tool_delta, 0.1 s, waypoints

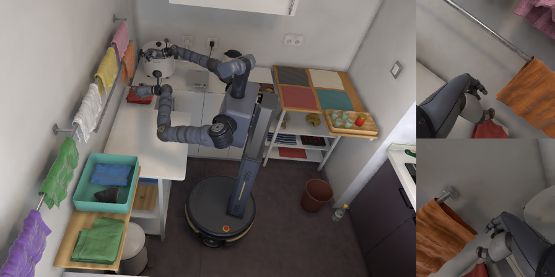R -334 1172 1811, -66 34 -67, -72 0 70, 22, tips 15 21 124, 15 72 125, 6 44 74, -10 40 66, -21 39 60. L -338 1173 1511, -56 34 76, 81 0 59, 22, tips 15 -21 125, 15 -72 126, 6 -43 74, -10 -40 66, -21 -39 60. Base. Camera 1370, 7 73 68, 100 -9 0

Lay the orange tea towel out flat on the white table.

R500504506499500500501t500500500i500500500m501500499r500500500l501500500 L502496508500500500499t500500500i500500500m500500499r500500500l500500500 B500500500
